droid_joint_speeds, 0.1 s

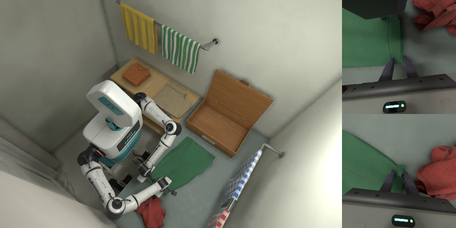R joints 98 23 -120 96 -84 59 76, 454 -91 816, 1 5 -100, -11 -99 -6, 34. L joints 102 -11 -119 96 100 -60 95, 315 -78 817, 0 5 -100, -11 -99 -5, 34. Torso joints 356. Base. Camera 583 -324 2303, -24 45 -86, 84 54 5

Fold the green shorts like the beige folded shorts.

[0.01, -0.05, 0.02, -0.02, 0.03, 0.02, 0.02, 0.77, 0.00, 0.01, 0.00, 0.01, -0.01, 0.00, 0.00, 0.77, 0.000, 0.000, 0.000, 0.00]
